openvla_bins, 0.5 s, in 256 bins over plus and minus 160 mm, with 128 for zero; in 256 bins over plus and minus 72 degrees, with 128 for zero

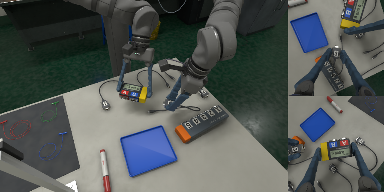R -36 -21 610, -14 92 37, -97 -20 14, 102. L 97 22 567, -27 57 78, 16 -77 62, 29. Camera 568, 2 -63 -78

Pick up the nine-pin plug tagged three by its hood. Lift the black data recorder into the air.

141 122 123 129 106 100 190 118 130 117 127 150 155 0
